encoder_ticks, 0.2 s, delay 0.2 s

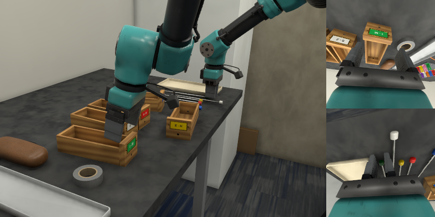R joints 1 58 75 -27 49 -1, 759 -290 804, 0 0 -100, -31 95 0, 20. L joints -3 40 112 -57 29 76, 650 250 873, 19 7 -98, -41 91 -2, 82. Camera 164 651 1163, 62 -69 -36, -74 -68 3
2064,2710,2899,1743,2610,2034,20,2015,2499,3325,1404,2383,2910,82

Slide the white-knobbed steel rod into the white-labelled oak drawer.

2067,2719,2897,1740,2603,2031,1,2014,2501,3334,1389,2376,2924,82
